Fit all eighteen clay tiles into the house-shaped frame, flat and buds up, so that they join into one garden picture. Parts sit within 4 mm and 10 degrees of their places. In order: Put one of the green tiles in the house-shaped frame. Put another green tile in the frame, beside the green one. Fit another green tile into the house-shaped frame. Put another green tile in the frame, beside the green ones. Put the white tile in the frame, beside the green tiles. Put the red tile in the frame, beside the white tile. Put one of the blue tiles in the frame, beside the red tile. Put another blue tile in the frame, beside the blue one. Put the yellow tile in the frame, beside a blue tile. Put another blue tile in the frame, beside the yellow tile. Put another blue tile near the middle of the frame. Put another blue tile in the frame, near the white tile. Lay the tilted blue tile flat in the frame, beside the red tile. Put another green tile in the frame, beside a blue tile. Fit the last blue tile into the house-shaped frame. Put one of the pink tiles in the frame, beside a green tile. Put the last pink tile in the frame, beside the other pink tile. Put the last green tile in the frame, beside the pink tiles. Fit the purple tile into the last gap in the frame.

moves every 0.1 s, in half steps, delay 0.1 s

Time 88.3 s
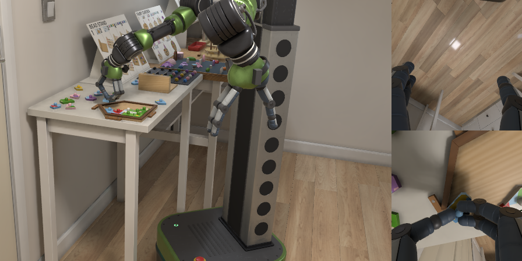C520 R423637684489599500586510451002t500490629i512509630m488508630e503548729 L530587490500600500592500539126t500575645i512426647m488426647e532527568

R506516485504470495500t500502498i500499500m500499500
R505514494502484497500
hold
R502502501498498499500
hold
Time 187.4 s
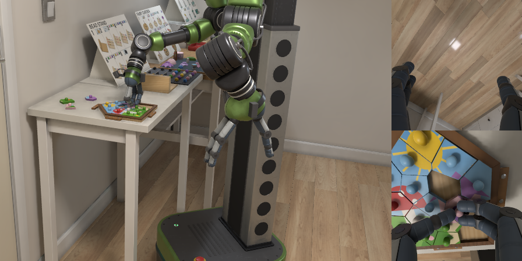C520 R446643686499600499527501596002t500490629i512509631m488509630e526562740 L530604491500600500592500539126t500575645i512426647m488426647e532544568

R506500505500496500500
hold
R504500505500498500500
hold
hold
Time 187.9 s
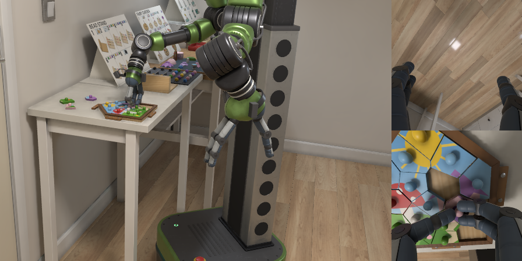C520 R447643686499600499525501597002t500490629i512509631m488509630e526562740 L530604490500600500592500539126t500575645i512426647m488426647e532544568

Ri500497498m500500501
hold
Rt500501500i500499499m500499500
Rt500499500i500500501m500500499
Rt500498500i500502500m500501499
Rt500497500i500503500m500503500
Rt500497500i500503500m500503500
hold
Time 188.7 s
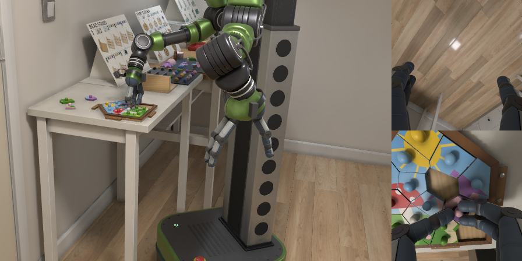C520 R447643687499600499525501597005t500488629i512511631m488510630e526562740 L530604491500600500592500539126t500575645i512426647m488426647e532544568

hold
hold
R502496501t500499500
R502490501
R499484502i500501500m500501500
R499480502t500500501
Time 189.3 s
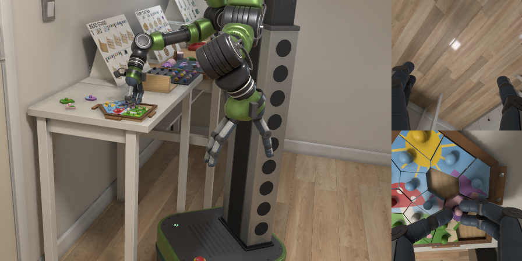C520 R447642687499600499525501597009t500486629i512512631m488512630e526562740 L530604491500600500592500539126t500575645i512426647m488426647e532544568

R486476502500498500500
R466476499498494499500
R434478495497490500500
R406484492497486500500
R380488490497484500500
